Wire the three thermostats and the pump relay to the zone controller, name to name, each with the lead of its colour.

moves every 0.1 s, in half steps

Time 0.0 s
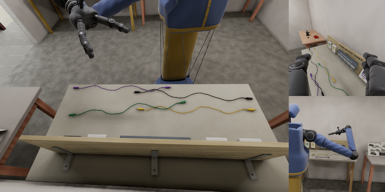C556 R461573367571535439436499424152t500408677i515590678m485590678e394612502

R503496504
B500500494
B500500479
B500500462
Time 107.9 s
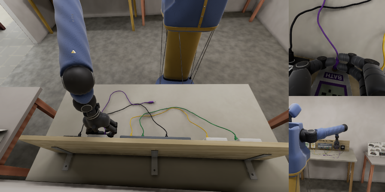C556 R442662303499599488599502512002t500486659i515511659m485511662e422538415

R501496485
R502496483
R502496483
R503496486
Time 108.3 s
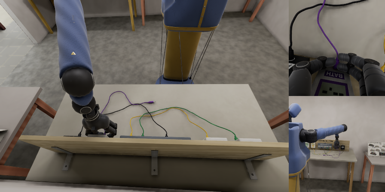C556 R442662302499599488599502512002t500486659i515511659m485511662e423539414

hold
hold
R502496496
R502496505
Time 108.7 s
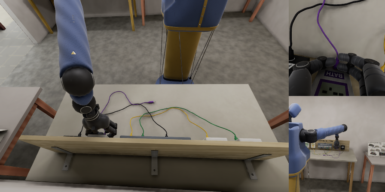C556 R442662302499599488599502512002t500486659i515511659m485511662e423539414

R502496505
hold
hold
Rt500521484i500485491m500479487
R502496501t500511492i500494496m500491493
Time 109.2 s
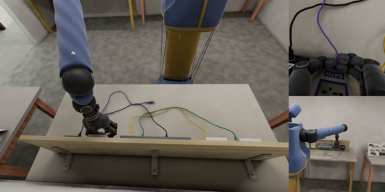C556 R442662302499599488599502512002t500486660i515511659m485511662e422539415

Rt500498498i500505499m500504497
Rt500493500i500508501m500509499
Rt500492500i500508500m500509499
Rt500493500i500506501
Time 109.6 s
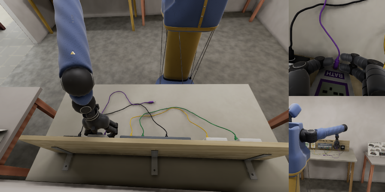C556 R442662302499599488599502512017t500479659i515519660m485519660e422539415

Rt500498500i500502500m500503500
Rm500500501
R504494506m500499500
R504480524499498502500t500501500
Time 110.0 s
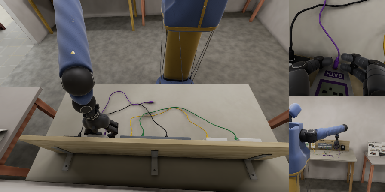C556 R442661303499599488599503513019t500478659i515520660m485520660e422539415

R504464546496494503500
R502458559490484506500e451474560
R506460561484474510500e450470567
R520470559482470514500e453482564
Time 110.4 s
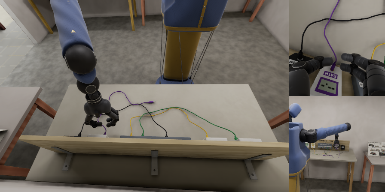C556 R443653315495598478596511526018t500479659i515520660m485520660e412532428

R535482557483470516500e463490553
R545494553485470517500
R553498550487470518500
R559500549489468517500
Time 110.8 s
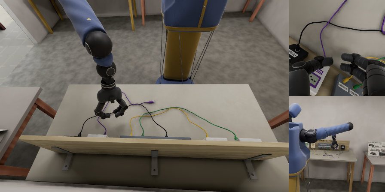C556 R453652326489593465585527545018t500479659i515520660m485520660e405530438

R560502549492466516500
R562506550495466515500e488522512
R567506550499466515500e492528503
R566506548505464512500e501514494
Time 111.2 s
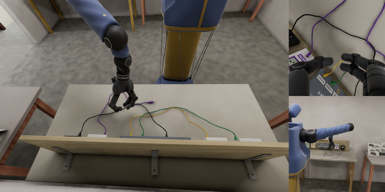C556 R466654337488591460567537564018t500479659i515520660m485520660e403532440

R567508546509464509500
R566506543513466504500
R561506543517466502500
R559504540521466499500
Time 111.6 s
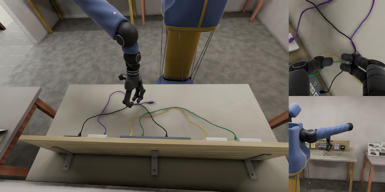C556 R479656346494594467546532583018t500479659i515520660m485520660e405531437

R555504538522468495500e512494484
R552504534522470491500e511494487
R549502533523470489500
R547504532524470487500
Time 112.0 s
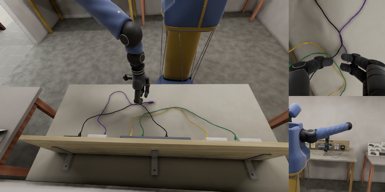C556 R490657354506598483527515595018t500479659i515520660m485520660e408530433

R546504529524472487500
R540502524519476489500
R529500518513482491500
R516500512510492494500
